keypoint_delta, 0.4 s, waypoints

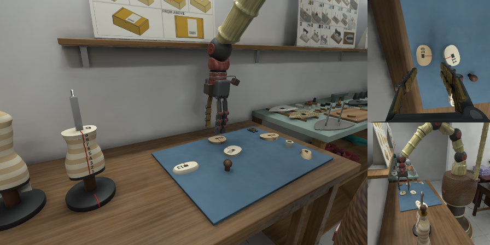R 120 264 690, -1 100 -1, 43 0 -90, 70. Camera 355, 0 34 94, 100 -1 0

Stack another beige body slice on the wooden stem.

R522523529503500503500501501
